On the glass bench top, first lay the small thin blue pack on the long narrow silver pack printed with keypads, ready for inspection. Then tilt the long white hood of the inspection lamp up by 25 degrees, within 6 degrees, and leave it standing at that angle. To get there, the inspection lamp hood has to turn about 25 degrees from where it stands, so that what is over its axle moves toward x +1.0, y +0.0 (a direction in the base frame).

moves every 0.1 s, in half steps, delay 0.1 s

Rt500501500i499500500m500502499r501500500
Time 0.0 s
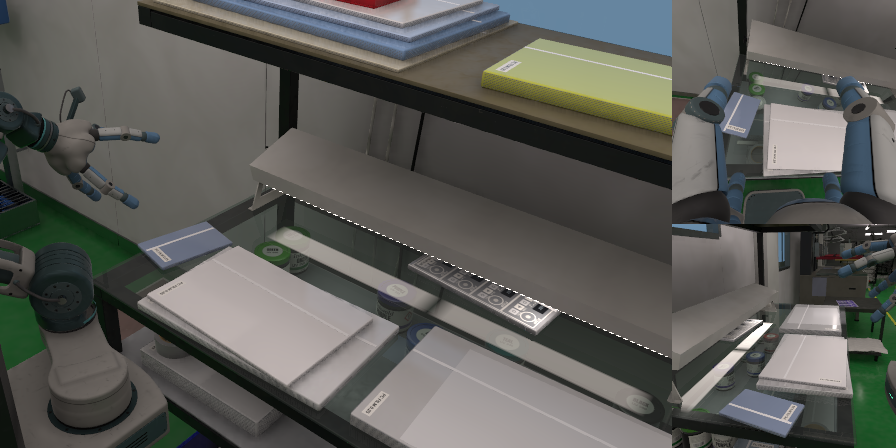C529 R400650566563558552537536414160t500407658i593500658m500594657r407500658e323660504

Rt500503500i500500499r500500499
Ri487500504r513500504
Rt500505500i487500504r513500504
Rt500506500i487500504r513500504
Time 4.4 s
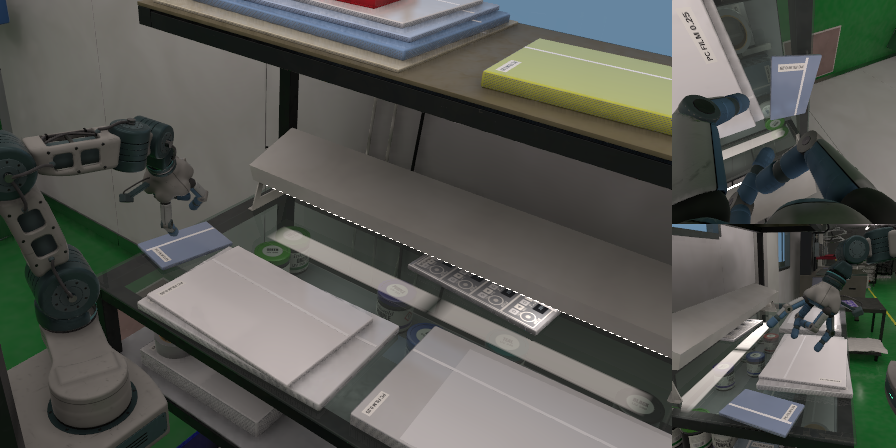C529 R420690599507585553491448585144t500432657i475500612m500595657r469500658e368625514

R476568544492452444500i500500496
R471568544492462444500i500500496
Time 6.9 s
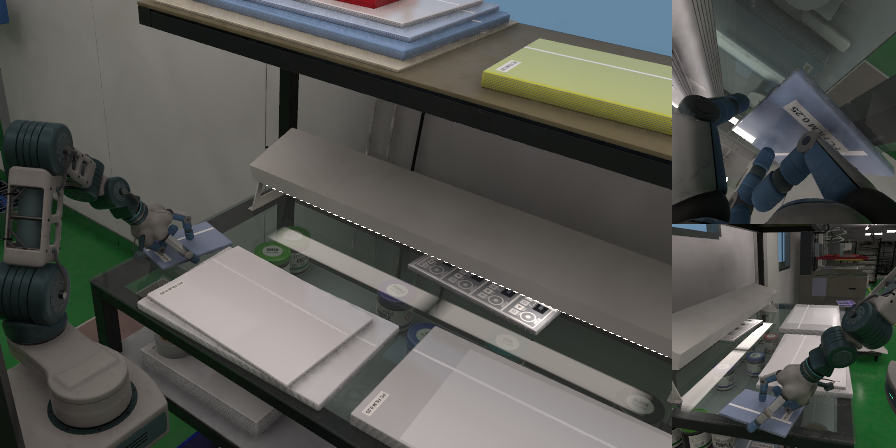C529 R414730621547577543435497576144t500432657i476500599m500595657r469500658e370631544

R502504499
hold
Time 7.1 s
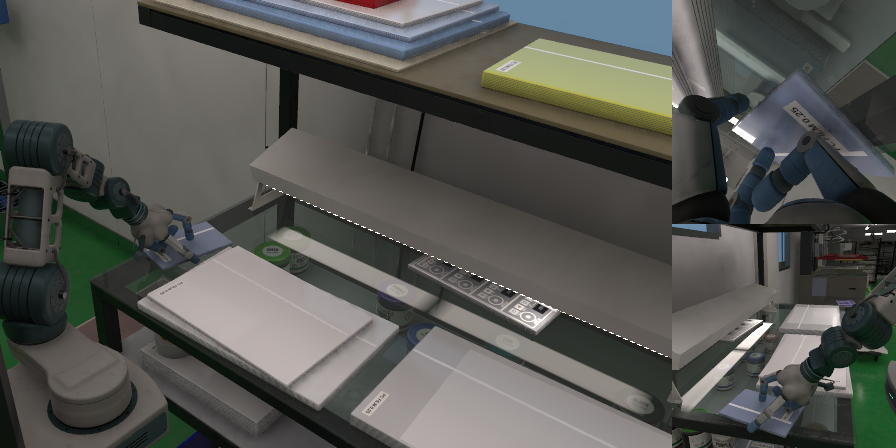C529 R414731621547577543436497576144t500432657i476500599m500595657r469500658e370631544

R500502500
Rt500499501
Rt500498501
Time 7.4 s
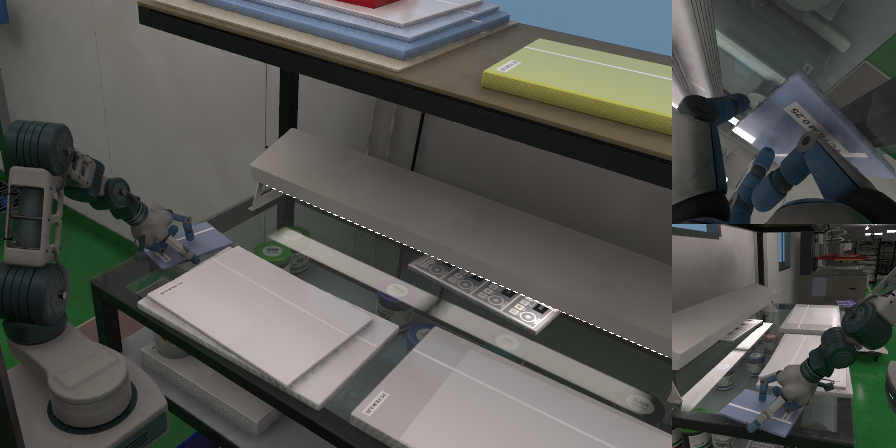C529 R414731621548577543436497576144t500432657i476500599m500595657r469500658e370631544

Rt500498501
Rt500499500m500501499
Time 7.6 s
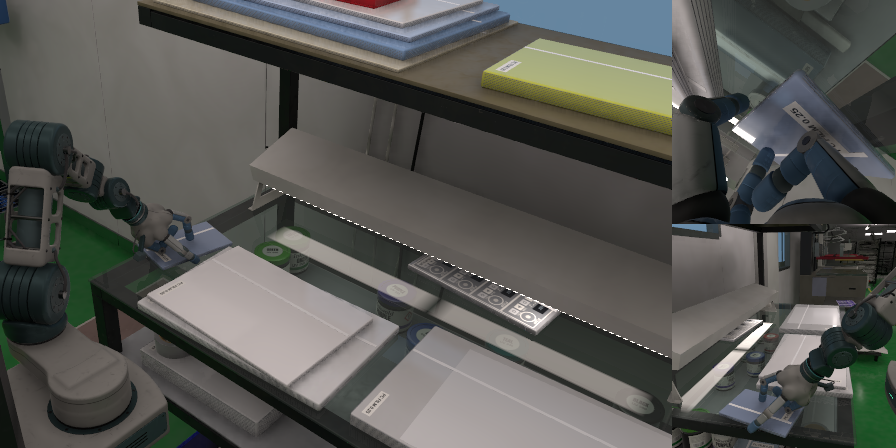C529 R414731621548577543435497576145t500431658i476500599m500595657r469500658e370631544

Rt500498500m500487505
Rt500500499
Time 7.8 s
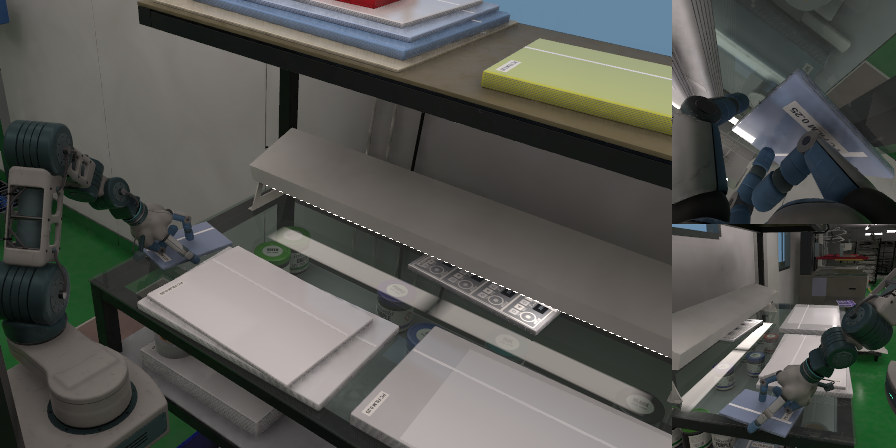C529 R414731621548577543435497576140t500431658i476500599m500590659r469500658e370631544

Rt500501499m500487505
Rt500501499m500487504
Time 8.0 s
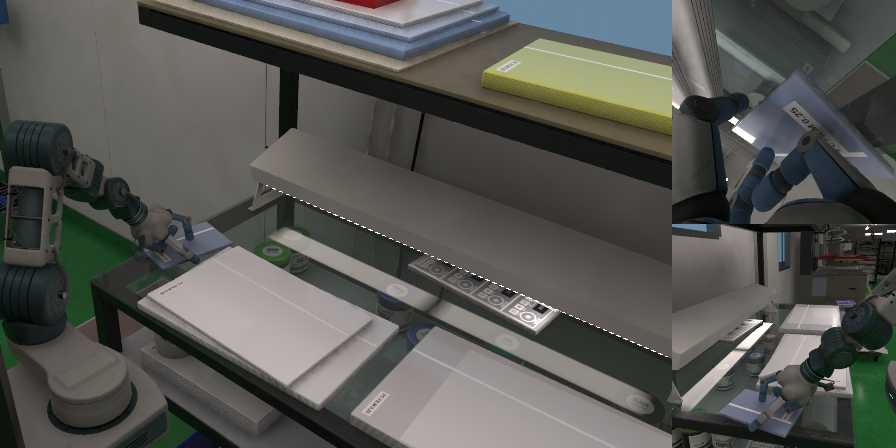C529 R414731622548577543435497576134t500431657i476500599m500584661r469500658e370631544

R502502499500500500500m500487503
Rt500502500m500487503
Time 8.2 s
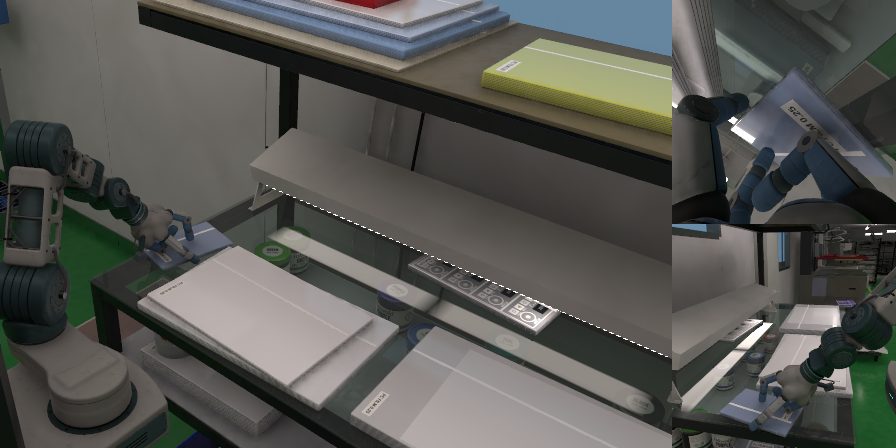C529 R414731622548577543435497576128t500432657i476500599m500579662r469500658e370631544

Rm500486503
Rt500501501m500486503
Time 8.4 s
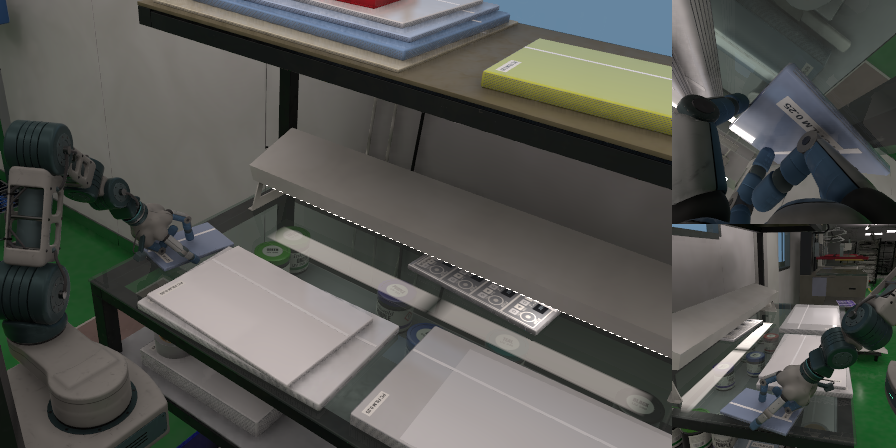C529 R414731622548577543435497576126t500431657i476500599m500577663r469500658e370631544

Rt500502502
hold
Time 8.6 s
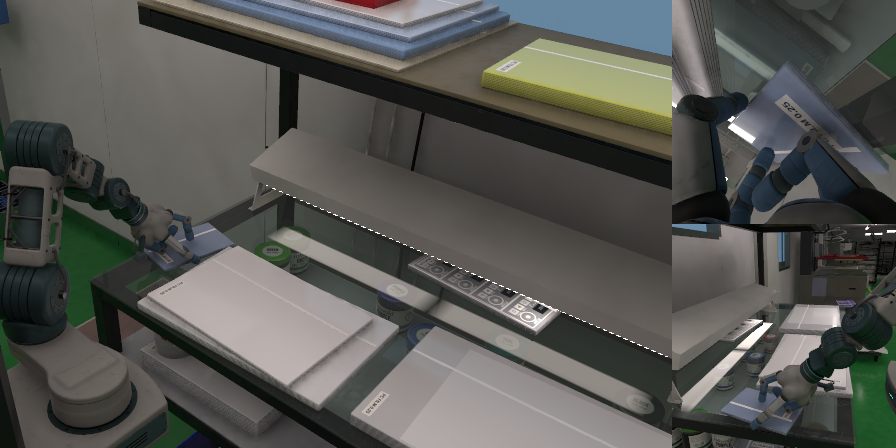C529 R414731622548576543435497576126t500429657i476500599m500575664r469500658e370631544

Rt500506502
Rt500508501m500489501
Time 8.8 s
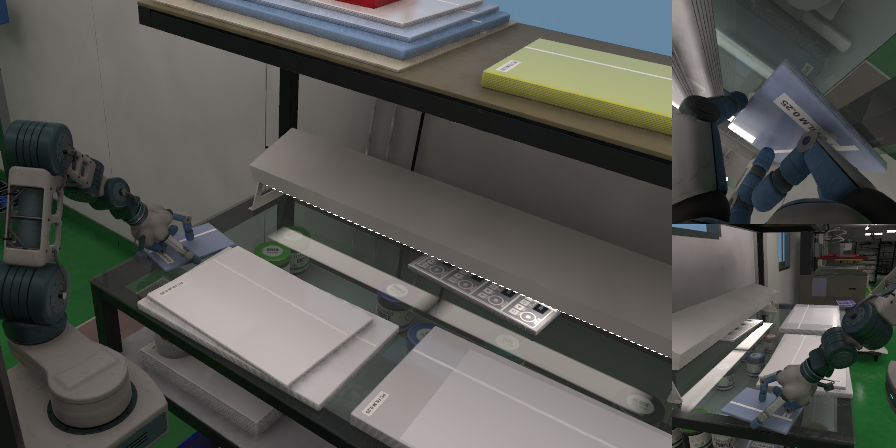C529 R414731621548576543435497576126t500429658i476500599m500574664r469500658e370631544

R500500500t500511500
R500484500502498499500t500511499
R503464501505498496500
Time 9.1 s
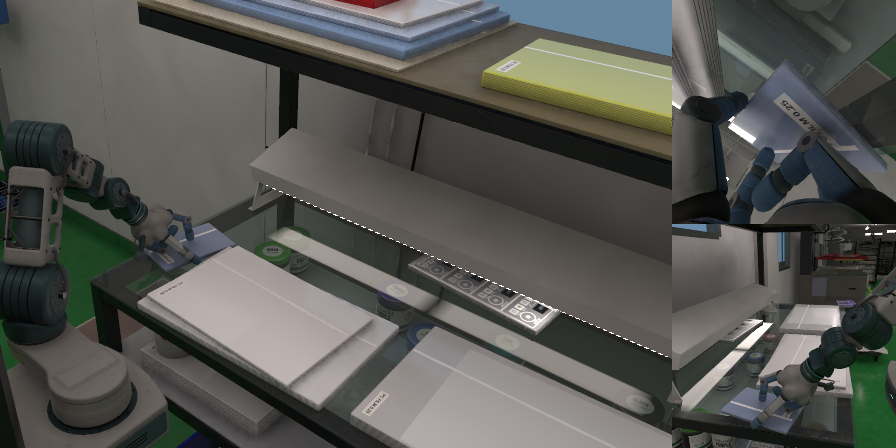C529 R414731621548577543435497576125t500431658i476500599m500575663r469500658e370631543

R509444500507498492500
R519438498507498492500
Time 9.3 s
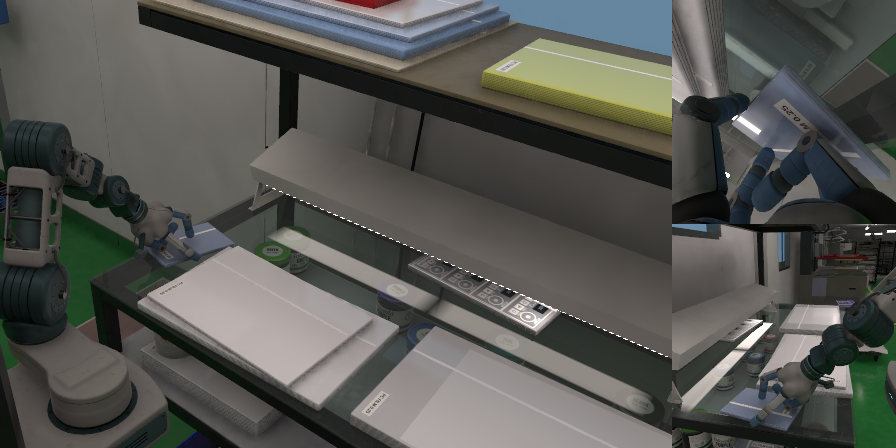C529 R414726621549575545435497576125t500432658i476500599m500576663r469500658e370630540

R544448491506500493500
R570462486505504496500
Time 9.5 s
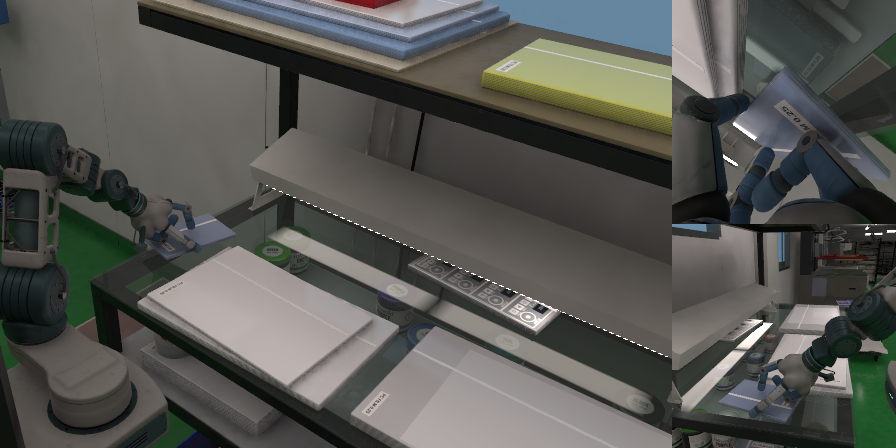C529 R417720621550572547434497575125t500433658i476500598m500577663r469500658e371628537

R590478481503508497500
R598490480501510497500
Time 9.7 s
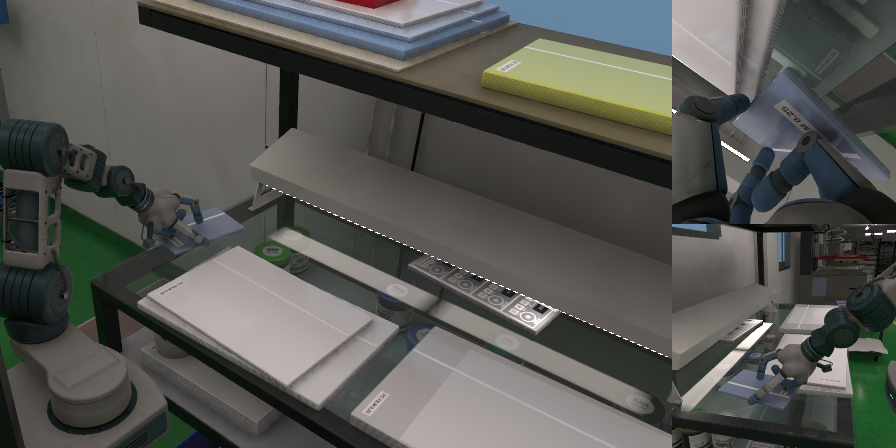C529 R425716619552571547435497576125t500433657i476500598m500577663r469500658e374627535

R602496478502510499500
R606498476502512499500
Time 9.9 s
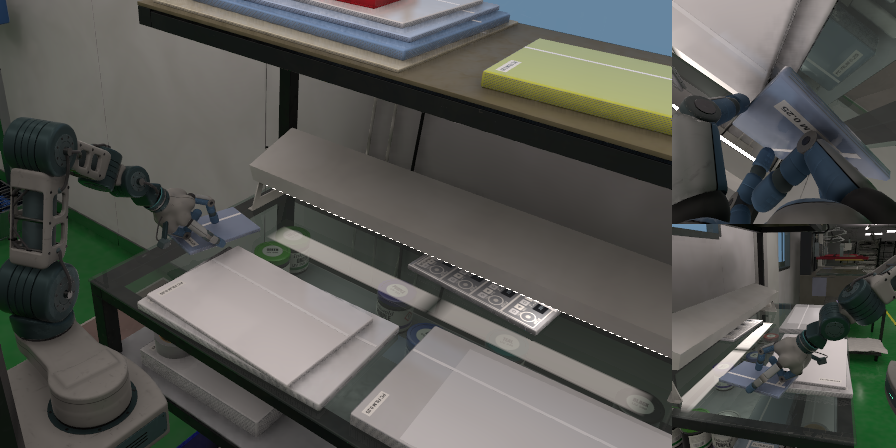C529 R436716617554571545438497579125t500433657i476500598m500577663r469500658e378627536

R605498474502512499500
R606498476500510500500
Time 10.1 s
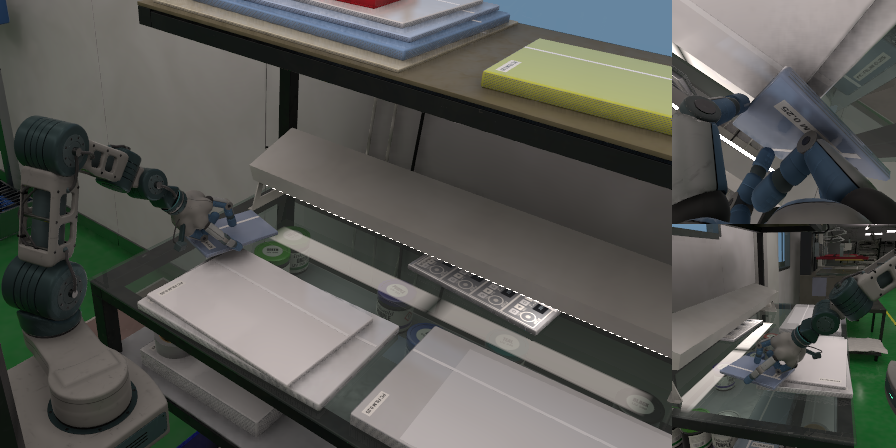C529 R447716614557570543442497581125t500433657i476500598m500577663r469500658e383627538

R606498476500510500500
R605498474502510499500
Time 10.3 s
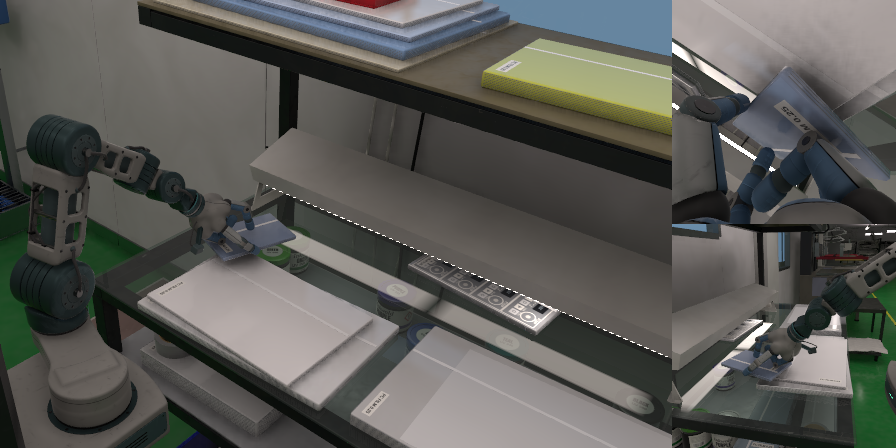C529 R458716612558571541445497583125t500433657i476500598m500577663r469500658e389627539

R603498475502510499500e549508515
R604500473500510500500e551510516
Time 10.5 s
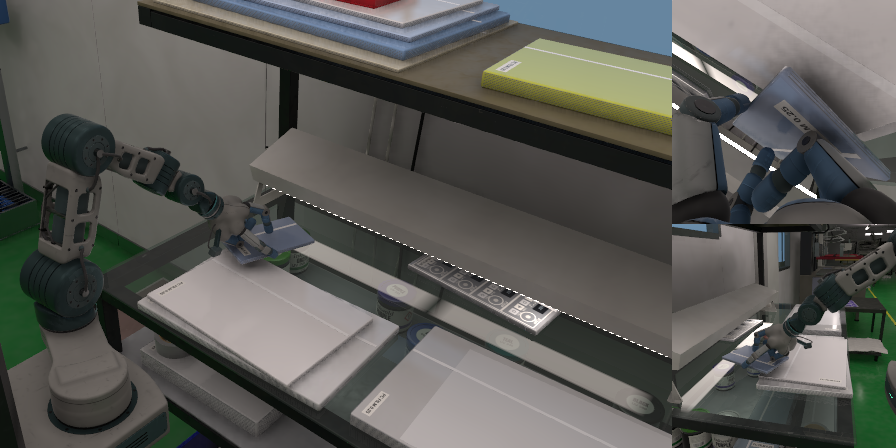C529 R472716609560570538449497586125t500433657i476500598m500577663r469500658e394627541

R604500473500510500500
R603500471502510499500
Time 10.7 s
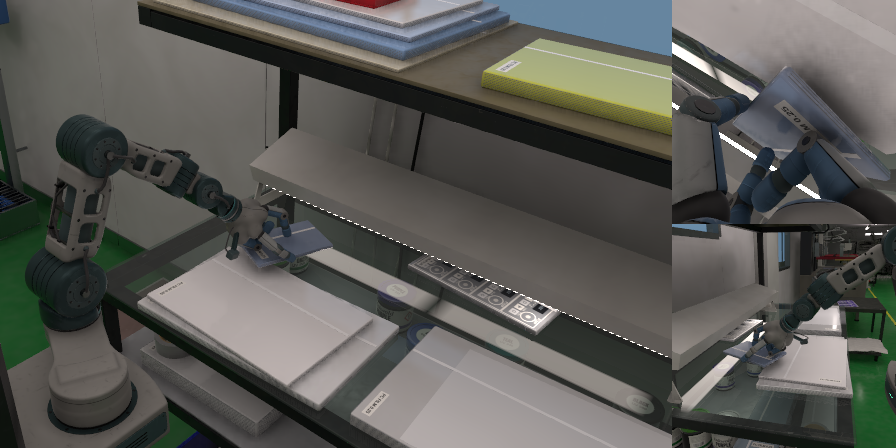C529 R483716606561571536452497588125t500433657i476500598m500577663r469500658e400628543

R603500471501508497500
R603500471501506497500
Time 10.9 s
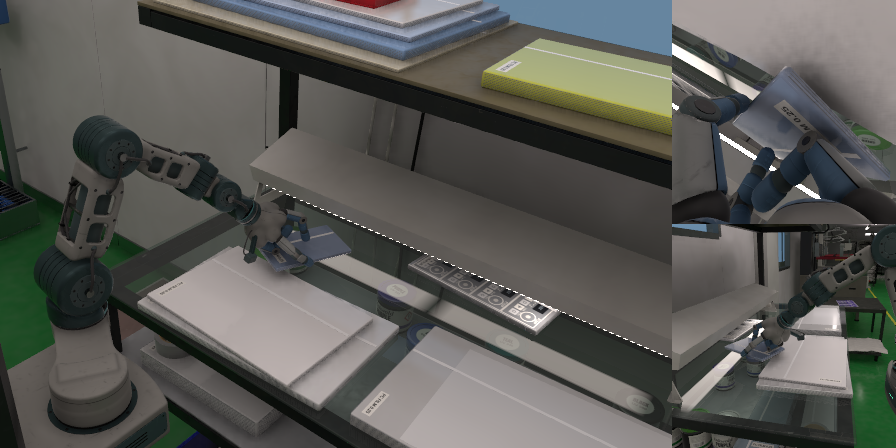C529 R491716603562570535454497589125t500433657i476500598m500577663r469500658e407629544

R603500471500506500500
R602502469500508500500
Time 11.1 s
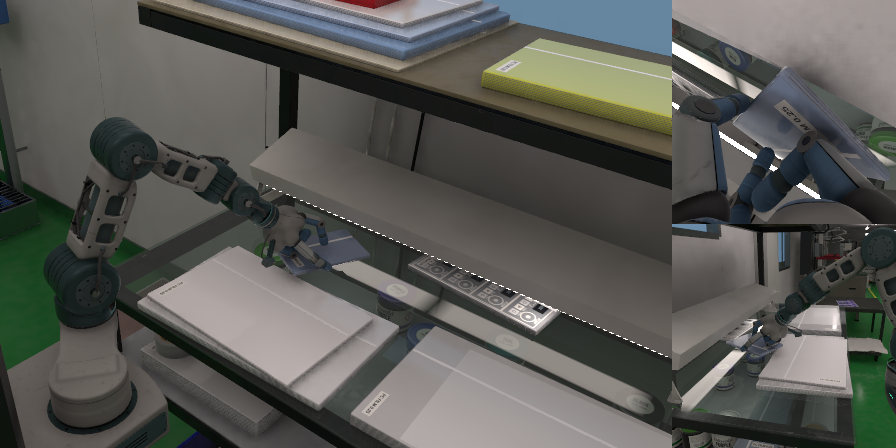C529 R503717600563570533456497590125t500433657i476500598m500577663r469500658e414631545

R602500469502508499500
R602502469502506499500
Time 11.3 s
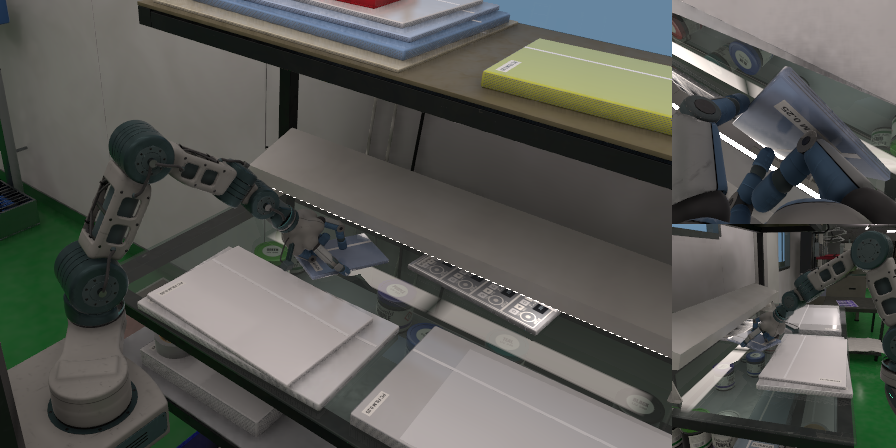C529 R514717597564571531459497591125t500433657i476500598m500577663r469500658e422632545

R602502469502506499500
R602502469502508499500
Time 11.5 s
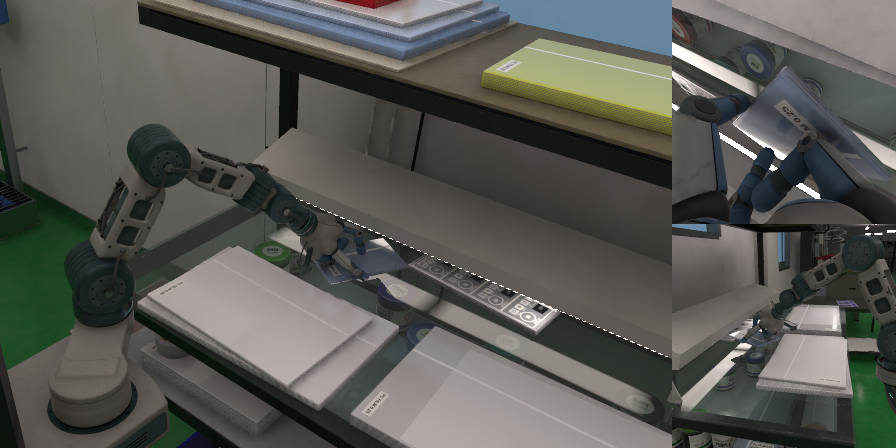C529 R525717593564571530461497592125t500433657i476500598m500577663r469500658e430634545

R600504468499510498500e567530503
R601508465499512498500e570536504
